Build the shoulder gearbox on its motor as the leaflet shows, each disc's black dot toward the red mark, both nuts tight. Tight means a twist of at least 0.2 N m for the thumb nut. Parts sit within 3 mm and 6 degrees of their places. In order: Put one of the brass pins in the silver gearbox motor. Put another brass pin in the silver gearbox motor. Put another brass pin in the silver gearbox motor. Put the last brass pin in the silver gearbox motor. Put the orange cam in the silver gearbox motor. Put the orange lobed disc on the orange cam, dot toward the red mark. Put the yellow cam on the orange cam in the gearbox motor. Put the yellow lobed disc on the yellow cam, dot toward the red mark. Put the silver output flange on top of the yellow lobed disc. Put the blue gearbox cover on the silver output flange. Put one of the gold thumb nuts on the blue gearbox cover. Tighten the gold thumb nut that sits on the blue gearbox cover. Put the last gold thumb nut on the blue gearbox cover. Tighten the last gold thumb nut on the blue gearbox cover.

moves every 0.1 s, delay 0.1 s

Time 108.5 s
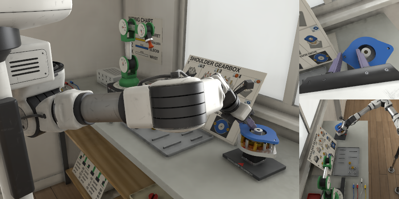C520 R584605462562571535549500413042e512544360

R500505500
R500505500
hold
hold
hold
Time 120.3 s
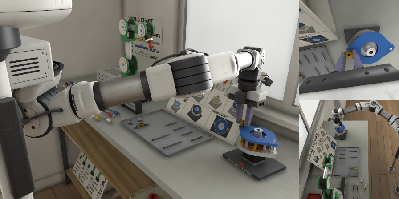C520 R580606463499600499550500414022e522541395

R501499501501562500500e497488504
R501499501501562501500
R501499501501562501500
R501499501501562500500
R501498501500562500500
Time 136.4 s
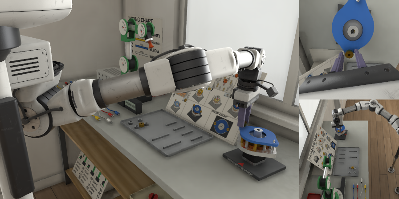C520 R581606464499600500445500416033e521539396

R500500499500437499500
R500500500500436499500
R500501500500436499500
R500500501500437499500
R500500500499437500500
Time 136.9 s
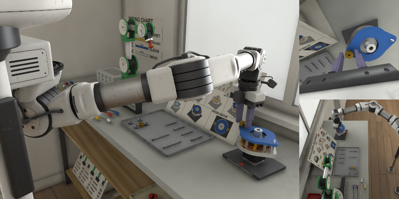C520 R581606464499600500540500408033e522543394

R500500500499437500500
R500501500500437500500
R500500500501437499500
R500500500500436499500
R500500500500436500500
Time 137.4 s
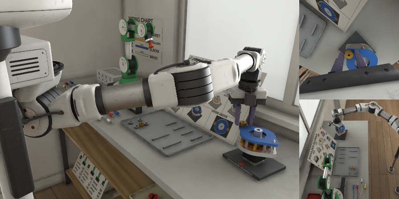C520 R581606464500600500600500504033e523547394

R500501500500437500500
R500501500500437500500
R500500500500437499500
R500500500500437499500
R500500500500437500500
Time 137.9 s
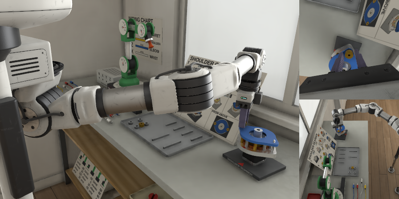C520 R581606464500600500541500591033e524549393

R500500500500440500500
R500500500500446500500
R499500500500463499500
R500500500500480500478
R500500500500492500500
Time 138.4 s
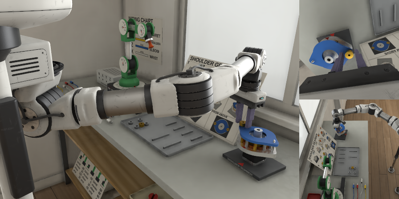C520 R581606464499600500451499587033e524551393

R500500500500497500500
hold
hold
hold
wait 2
R500500500500521500500
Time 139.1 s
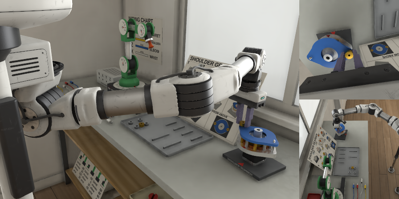C520 R581606464499600500444499583024e524551393

R500500500500543500500
R500500500500557501500
R500500500500560501500
R500500500500563501500
R500500500500563500500
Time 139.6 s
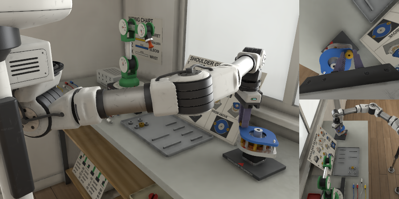C520 R581606464499600500510500600024e524550393

R500500500500563500500
R500500500500563500500
R500500500500564501500
R500500500500564501500
R500500500500563501500
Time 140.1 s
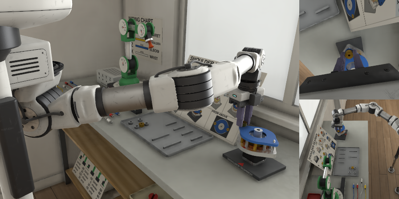C520 R581606464500600500593500536024e523548393

R500500500500563501500
R500499500500563501500
R500499500500564501500e498490503
R500499500500564500500
R500499500500563500500
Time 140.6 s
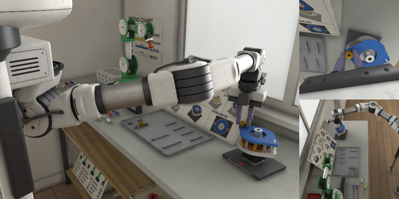C520 R581606464499600500575500434024e523545394

R500499500500563501500
R500499500500563501500
R500499500500563500500
R500499500500563500500
R500499501500564500500
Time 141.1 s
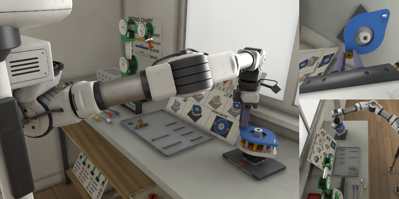C520 R581606464499600500486500401024e522541395

R500499501500563501500
R500499501501560501500
R500499501501554500500
R500499501500537500500
R501499501500520500515
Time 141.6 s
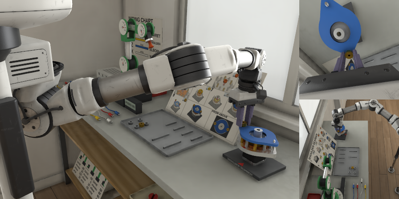C520 R581606463499600500404499474024e521537396

R501499501500508500509
R501499501500503500500
hold
hold
R500499500500500500500
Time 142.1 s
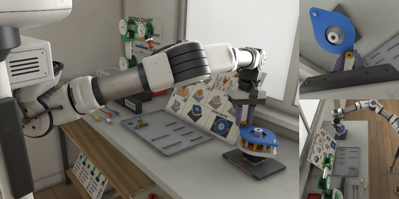C520 R581606464499600500400499493033e520536397

hold
hold
hold
R500501500500479500500
R500501500500457500500
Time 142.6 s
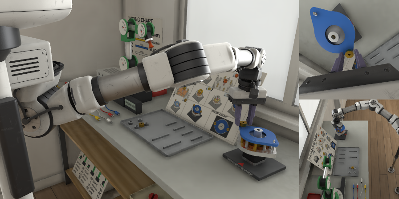C520 R581606464499600500400499491033e520536397

R500501499500442500500
R500500500500439499500
R499500500500437499500
R499500500500437499500
R500501499500437500500
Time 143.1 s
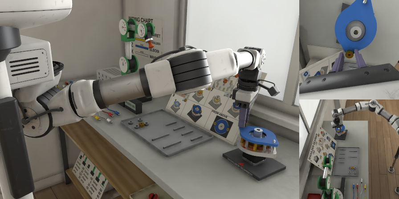C520 R581606464499600500455500411033e522539396

R500501499500437500500
R500500500500437499500
R500500500500437499500
R500500500500436499500
R500501500500436500500
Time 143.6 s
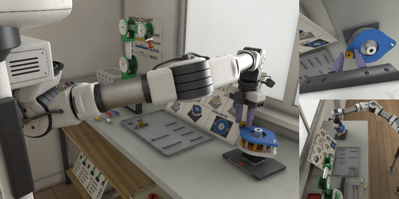C520 R581606463500600500559500419033e522543394

R500501500500437500500
R500500501500437499500
R500500500500437499500
R500500500500437500500
R500500500500437500500
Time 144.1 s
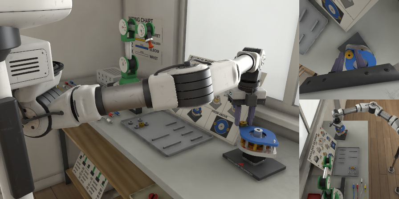C520 R581606464500600500599500516033e523547393

R500500500500436499500
R500500500500436499500
R500500500500437499500
R500501500500437500500
R500500500500437500500
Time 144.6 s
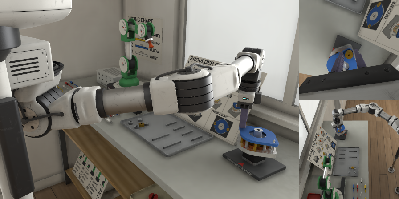C520 R581606464500600500531500595033e524550393

R500500500500440500500
R500500500500446499500
R500501500500463499500
R500500500500481500478
R500500500500492500500
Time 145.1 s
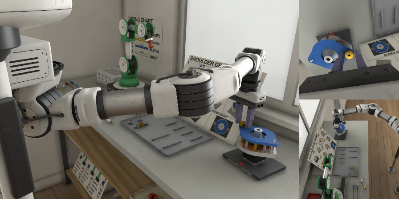C520 R581606464500600501450499587033e524552393

R500500500500496500500
hold
hold
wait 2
R500500500500521500500
R500500500500542500500
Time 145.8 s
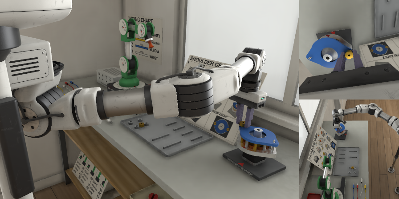C520 R581606464499600501444499583024e524552393

R500500500500555501500
R500500500500558501500
R500500500500560501500
R500500500500561500500
R500500500500561500500
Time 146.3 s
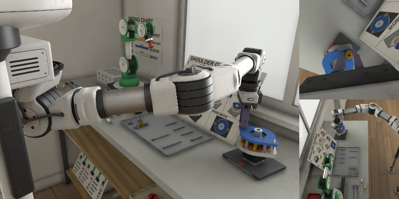C520 R581606464500600500528500596024e524550393

R500500500500561501500
R500500500500560501500
R500500500500560501500
R500500500500561500500
R500500500500561500500
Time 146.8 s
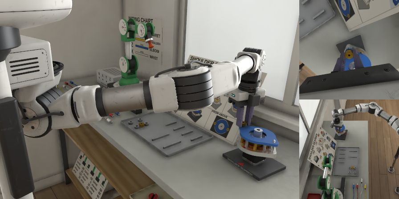C520 R581606464500600500597500524024e523548393

R500500500500561500500
R500499500500561501500
R500499500500561501500e498490503
R500499500500560501500
R500499500500557500500
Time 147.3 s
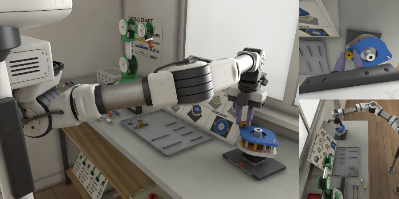C520 R581606464500600500575500434024e523545394

R500499500500554500500
R500499500500549501500
R500499500500543501500
R500499500500536500500
R500499500500530500500
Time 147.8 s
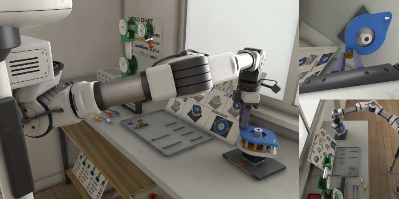C520 R581606464499600500492499400024e522541395

R500499500500528500500
R500499500500527500500
R500499500500527500500
R500499500500527500500
R500499500500528500500
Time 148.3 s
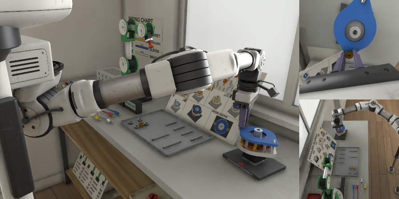C520 R581607463499600500439499420024e522539396

R500499501501528500500
R500499501501528500500
R501499500500527500500
R501499500500527500500
R501499501500527500500
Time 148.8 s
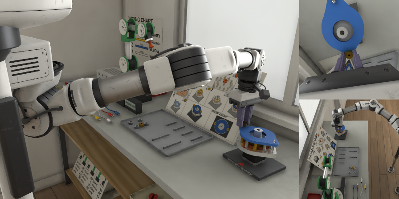C520 R581607463499600500411499454022e521538396

R500499501501524500500
R500499501501518500500
R501499500500511500500
R500500500500499500500
hold
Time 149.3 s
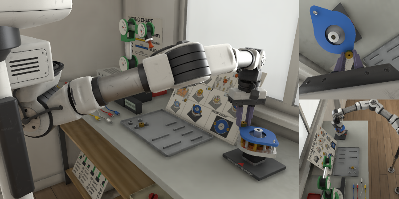C520 R581607464499600500400499490022e521536397

hold
hold
hold
R500500500500502500500
R500500500500506500500
R500500500500509500500
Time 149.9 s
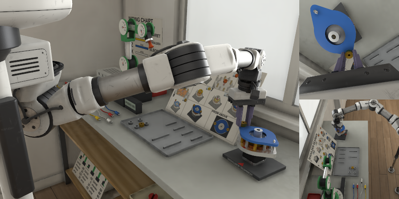C520 R581607464499600500401499489022e521536397

R500500500500508500500
R500500500500505500500
R500500500500503500500
hold
hold
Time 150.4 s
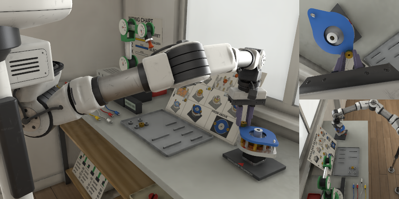C520 R581607464499600500400499496022e521536397

R500500500500502500515
R500499500500502500510
hold
hold
hold
hold
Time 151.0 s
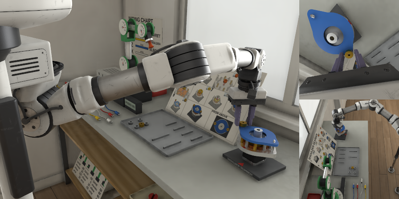C520 R581606464499600500400499498032e520536397

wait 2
R499491500500499500500
R496483502500497500500
R488480507500492500500
R477487512500486500504e498495495
R466497518500478500500e502506491
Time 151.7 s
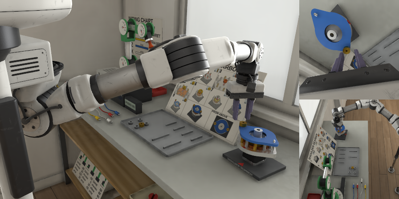C520 R577600465499600500400499491032e519533397

R458506522499472500500e503510492
R451512527499467500500
R446514531500464500504
R443515532500463500500
R442515532500463500500
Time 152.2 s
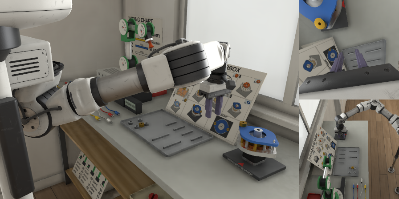C520 R557603476500600500415500447036e520535394

R443515532500462500500
R443515531500462501500
R443514532500462501503
R442514532500463500500
R442514532500463500494
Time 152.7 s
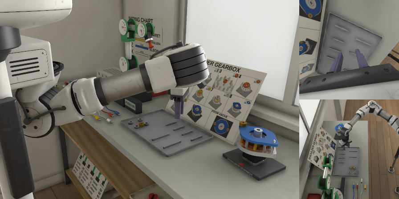C520 R526611494500600500473500404039e521538403

R442514531500463500500
R444514531500463500500
R445514530500464500504
R452512526500469500500
R462510521501475500500
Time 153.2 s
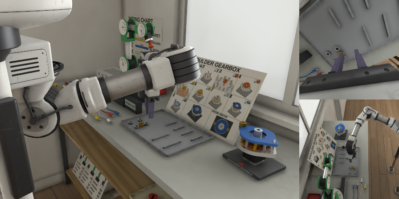C520 R497618509500600499536499407033e520542421

R476511513501484500500
R487512508500491500500
R495508503500496500500
R498503501
hold
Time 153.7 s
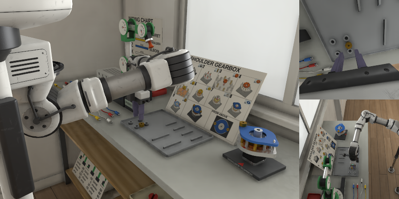C520 R488623514501600500555499416033e518546431

hold
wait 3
R503505502500499501500
R506511503
R508517503500498500500
R508520503500498500500
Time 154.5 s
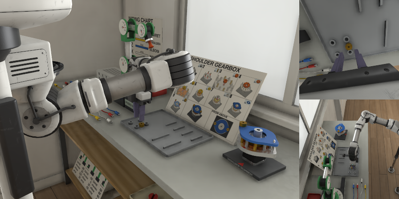C520 R489625515499600500556500417033e519548431

R505519502
R502516501500499500500
R501508501
hold
R500500500
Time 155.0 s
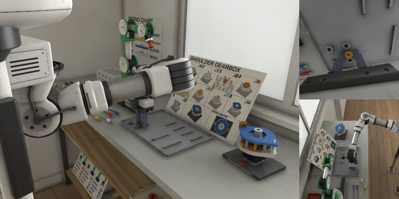C520 R491633516500600500558500418033e519552432

R500500500500500500478
hold
R500500500
hold
hold
hold
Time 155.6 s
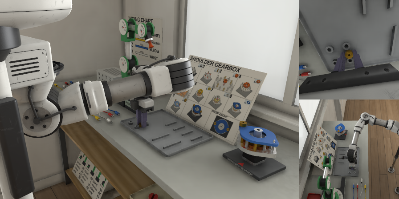C520 R491633516500600500558500418023e519552432

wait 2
R500492500
R501482499
R506472495500496500500
R513469490500490500500
R524474483500482500500
R533482477500476500500
